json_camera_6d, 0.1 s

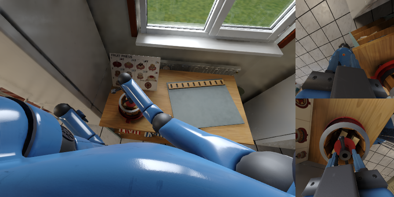R -128 0 836, 1 47 88, 41 80 -43, 46. L -451 170 801, 0 48 88, 67 -65 36, 36. Base. Camera 910, 0 -48 -88
{"right": {"position": [-0.128, 0.000, 0.836], "rotation": [0.910, -0.368, 0.191, 0.415, 0.799, -0.435], "gripper": 0.046}, "left": {"position": [-0.451, 0.170, 0.801], "rotation": [-0.743, -0.587, 0.322, 0.670, -0.650, 0.360], "gripper": 0.036}, "base": [0.000, 0.000, 0.000]}

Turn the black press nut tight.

{"right": {"position": [-0.130, -0.010, 0.826], "rotation": [0.909, -0.369, 0.192, 0.416, 0.799, -0.435], "gripper": 0.006}, "left": {"position": [-0.451, 0.170, 0.801], "rotation": [-0.743, -0.587, 0.322, 0.670, -0.650, 0.360], "gripper": 0.036}, "base": [0.000, 0.000, 0.000]}
